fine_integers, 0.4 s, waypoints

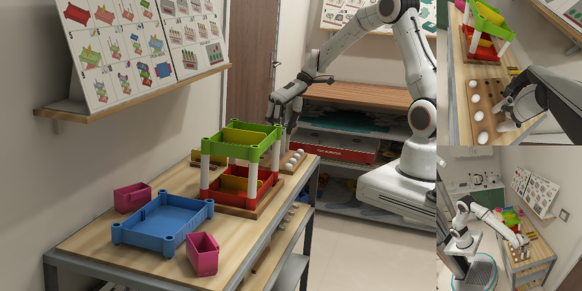R 614 -12 133, 1 4 -100, 38 93 4, 21, tips 22 45 176, 34 86 178, 9 88 178, -14 57 94, -30 55 85. Base. Camera -497 1471 667, 66 -68 -31, -71 -71 3
61377,-1221,13285,6004,30807,623,2123,2168,4460,17642,3393,8638,17821,897,8790,17768,-1389,5689,9393,-3003,5527,8482,0,0,0

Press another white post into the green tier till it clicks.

61360,-1223,13299,6004,30805,627,375,2165,5074,17576,3312,8046,17749,900,8418,17699,-1395,5699,9369,-3003,5527,8382,-6,-18,0
